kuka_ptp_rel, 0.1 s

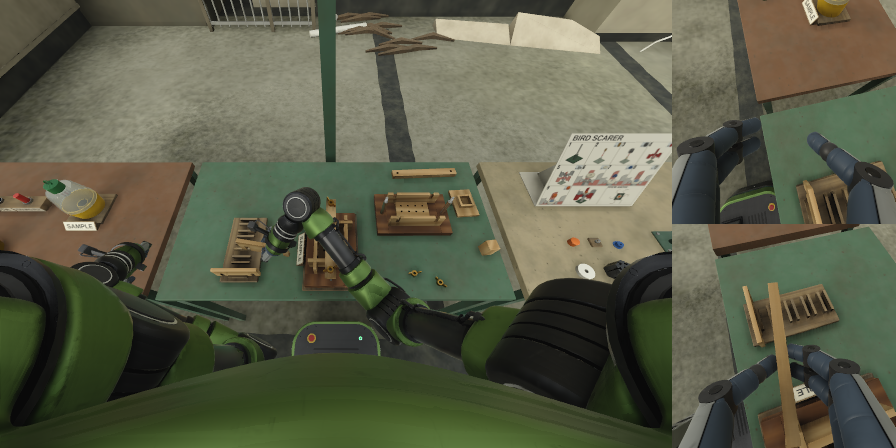R joints -43 13 105 50 -108 63, 376 214 207, 19 52 -84, 97 -23 7, 6, tips 0 -13 144, 12 10 146, -12 10 146. L joints 65 -9 137 36 -91 98, 300 559 242, 16 51 -85, 95 -31 0, 50, tips 0 34 145, 12 -33 146, -12 -33 147. Torso joints 708. Base. Head 0 62. Camera 96 2 875, 47 0 -88, 0 -100 0

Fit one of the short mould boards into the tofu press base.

R: PTP_REL {A1 1.75, A2 0.71, A3 1.72, A4 0.63, A5 -1.20, A6 2.22}
R: GRIP(0.0)
L: PTP_REL {A1 0.00, A2 -0.03, A3 0.06, A4 0.00, A5 -0.01, A6 0.01}
L: GRIP(50.0)
